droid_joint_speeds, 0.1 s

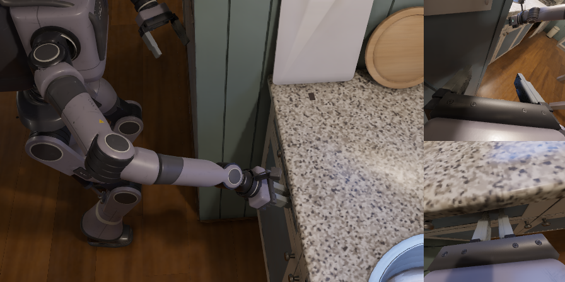R joints 91 65 -123 79 -133 12 57, 602 -481 829, 78 0 -62, 0 -100 1, 21. L joints 45 33 -66 143 28 -68 -134, 324 -18 947, 46 -73 -51, -79 -60 14, 94. Torso joints 333. Camera 348 -1100 1935, 5 59 -80, 100 -8 1

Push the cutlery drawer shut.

[-0.11, 0.22, 0.20, 0.22, -0.26, 0.04, 0.05, 0.78, 0.00, -0.01, 0.00, 0.01, -0.01, -0.02, 0.01, 0.00, 0.000]
